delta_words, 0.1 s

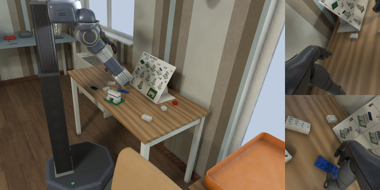R -119 737 1509, 0 100 0, 44 0 90, 27, tips 16 17 106, 16 76 107, 6 43 74, -10 40 66, -21 39 60. L -279 563 1898, 0 100 0, -98 0 19, 96, tips 15 12 123, 21 -106 124, 4 -106 125, -13 -107 122, -28 -104 102. Base. Camera 765, 3 46 89, 100 -6 0

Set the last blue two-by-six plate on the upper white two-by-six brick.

R right 6 down 7 near 1 cw 1t500499500i500499500m500500500r500500500l500500500 L right 0 B500500500
